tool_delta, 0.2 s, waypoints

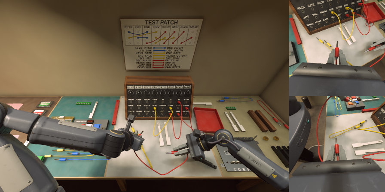R 158 633 290, -78 62 1, 1 0 100, 12. L -32 566 334, 32 77 56, 87 0 -50, 12. Base. Head 0 42. Camera 745, 0 67 74, 100 0 0

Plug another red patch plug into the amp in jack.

R533516468491496508494 L500500500500500500488 B500500500 E499500
